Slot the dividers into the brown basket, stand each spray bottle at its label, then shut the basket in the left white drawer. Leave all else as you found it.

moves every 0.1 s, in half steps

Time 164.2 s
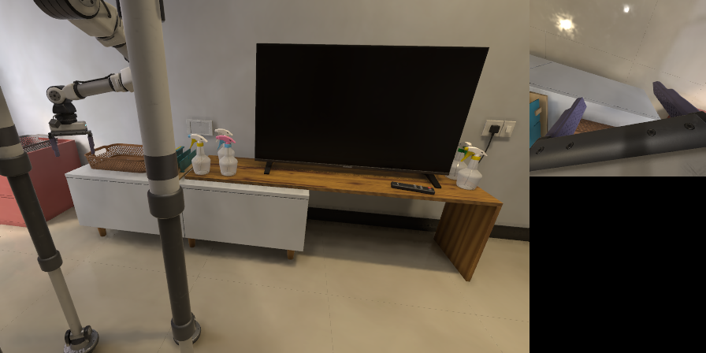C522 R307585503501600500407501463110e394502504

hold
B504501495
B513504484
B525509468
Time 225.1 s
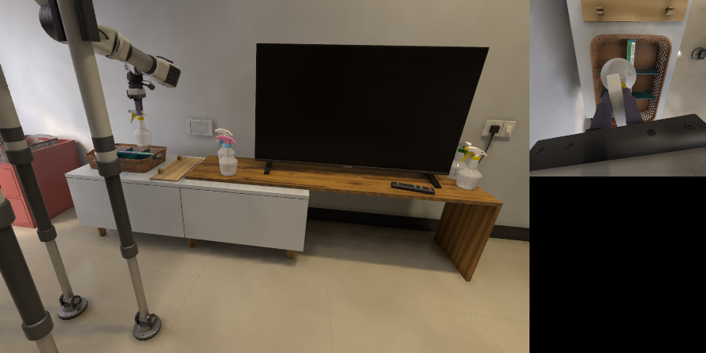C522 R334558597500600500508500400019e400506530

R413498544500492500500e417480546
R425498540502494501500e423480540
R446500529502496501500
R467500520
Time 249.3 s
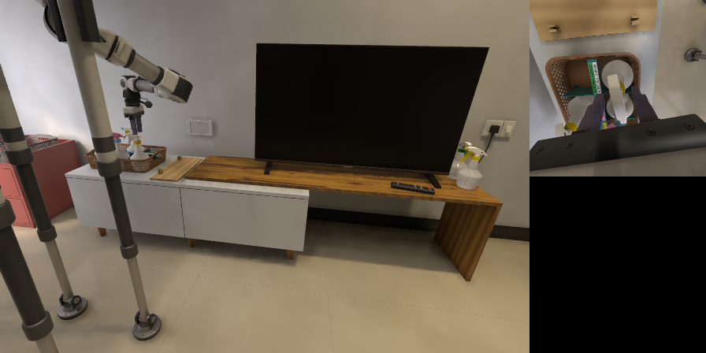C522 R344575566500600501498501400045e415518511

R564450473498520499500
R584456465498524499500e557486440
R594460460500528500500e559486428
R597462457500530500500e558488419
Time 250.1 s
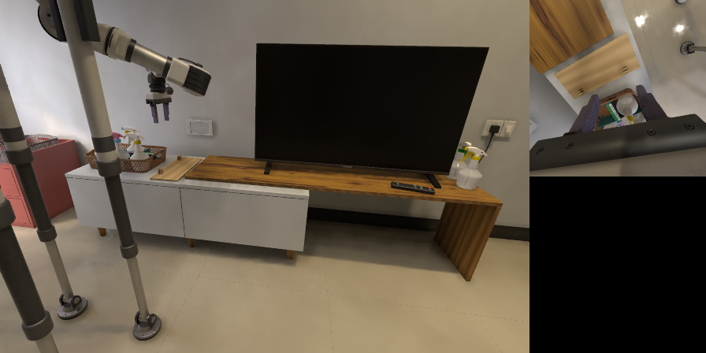C522 R382557550500600501459501409060e438509482

R597462457498530499500e534472415
R596462459498528499500e536446420
R596464459500528500500e530444419
R589466463500528500500e518464423
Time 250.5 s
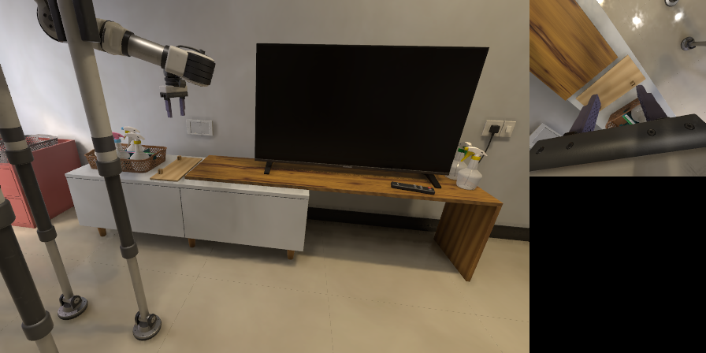C522 R403549542500600501440500420060e445500464

R577470467500524500500e507484436
R556478476498516499500e505486457
R535488485498510499500
R517494494
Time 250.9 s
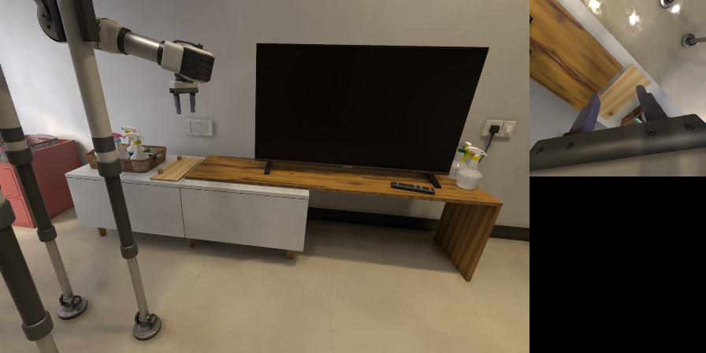C522 R413545537500600500432500426060e447497454

R505498498500502500500
R500500500
hold
hold
B500499500
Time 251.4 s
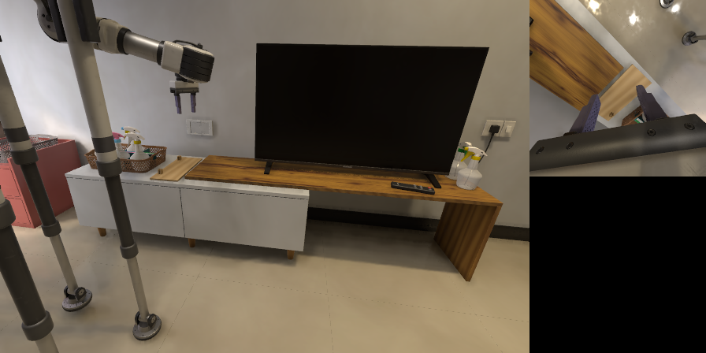C522 R414545537500600500432500427060e447497453

B501497499
B502494498
B504492498
B505490498
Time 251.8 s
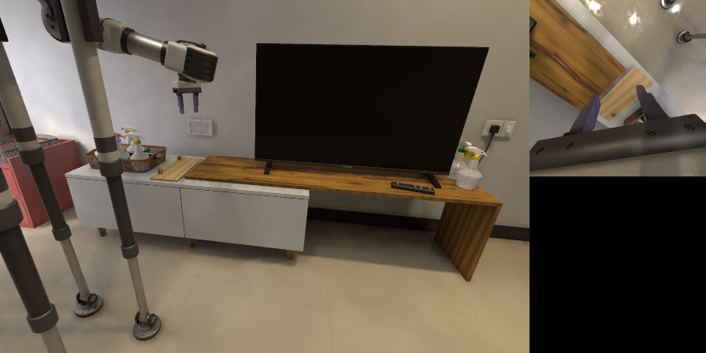C522 R417545537500600500431500427060e449497453

B505488497
B506485496
B507483495
B508481495
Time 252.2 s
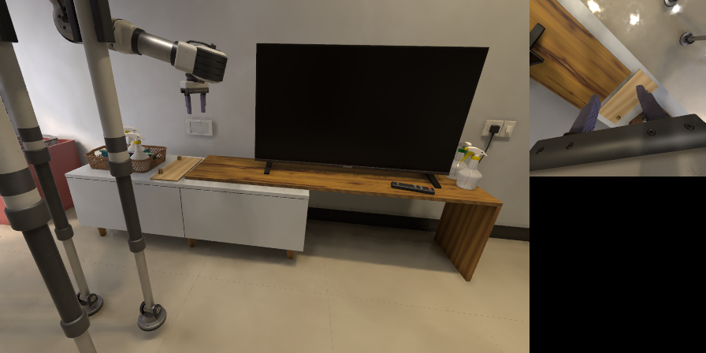C522 R426545537500600500430500428060e456497453

B508479495
B509477494
B510475493
B511473493
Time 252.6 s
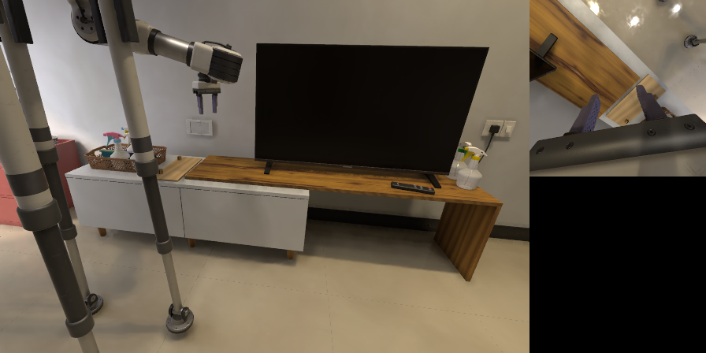C522 R439545537500600500429500429060e467497452

B512471492
B512470492
B513468491
B514466491
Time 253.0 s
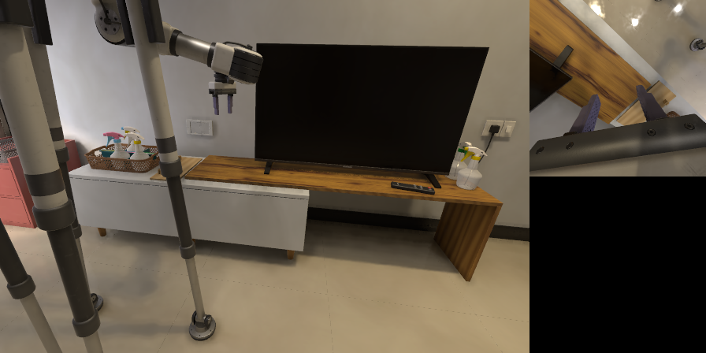C522 R456545536500600500427500431060e482497451

B514464491
B515463490
B515461490
B516460489
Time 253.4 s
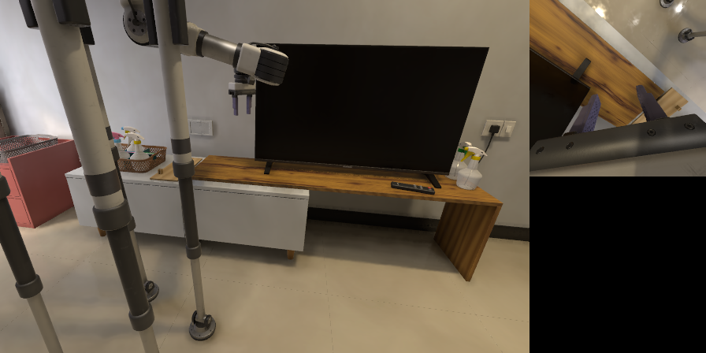C522 R477545535500600500425500433060e500497448

B517459489
B517458489
B517457489
B518456488
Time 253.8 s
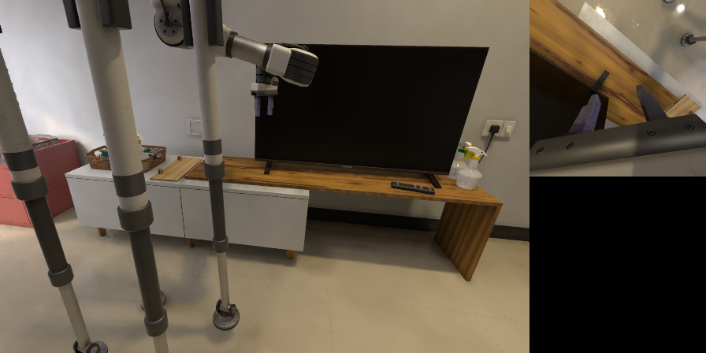C522 R501545532500600500423500436060e521497446

B518455488
B518454488
B518453488
B519453487
